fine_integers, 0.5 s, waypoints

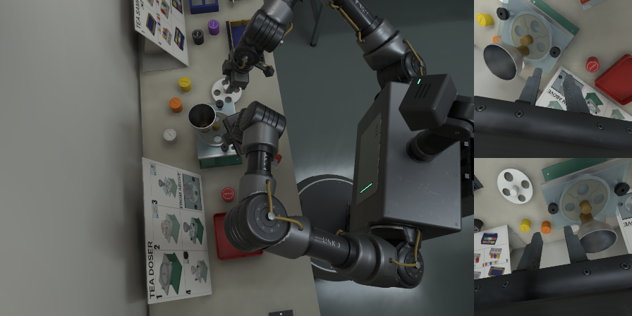R 555 -218 1093, 31 3 -95, -22 97 -4, 35. L 512 -32 1093, 26 -17 -95, -54 79 -30, 35. Camera 410 365 2114, 7 -32 -95, -98 -18 -2
55543,-21793,109283,-3264,28061,-72,3477,51237,-3171,109327,-8882,27783,-3688,3506

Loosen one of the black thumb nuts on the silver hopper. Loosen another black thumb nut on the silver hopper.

59236,-21506,101527,-249,30741,1019,3477,54548,-5370,100714,-9238,29331,-1308,3506
